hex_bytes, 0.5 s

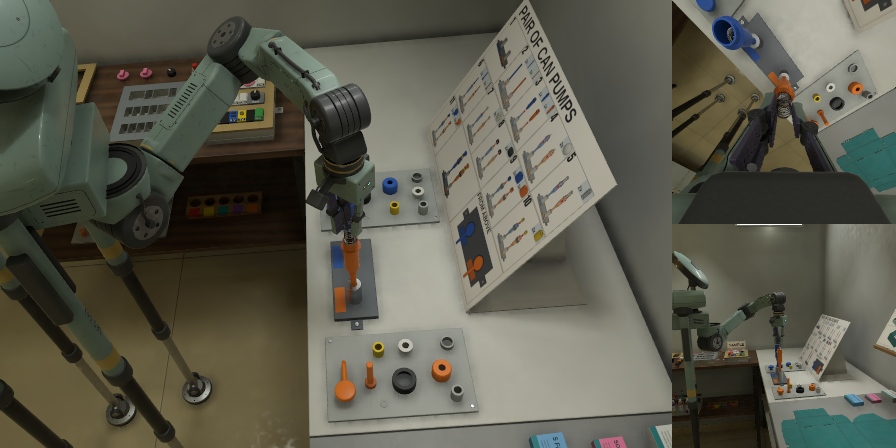R -33 799 670, 0 100 0, 79 0 -61, 19. Base. Camera 1053, -5 77 64, 100 7 0

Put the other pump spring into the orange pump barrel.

80080489D800800800DF7800800800
